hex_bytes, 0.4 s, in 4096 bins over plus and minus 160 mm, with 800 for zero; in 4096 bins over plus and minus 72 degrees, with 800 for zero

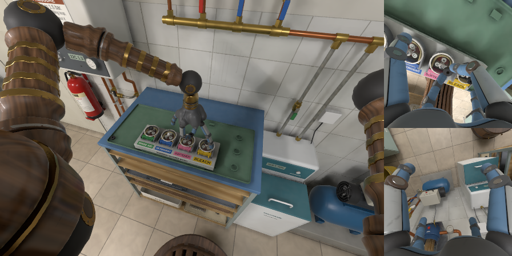R 820 449 153, 0 100 0, -25 0 97, 195, tips 0 -110 179, 109 0 179, 0 109 179, -109 0 179. L -5 596 489, 0 100 1, 61 -1 79, 18, tips 0 19 179, 116 0 177, 0 -18 178, -116 0 177. Base. Camera 709, 0 75 66, 100 0 0

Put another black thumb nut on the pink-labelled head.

80080080080080080000080080080080080080080080080080080080088A764803800800800FBC800800800800800800800800800800800800800800800
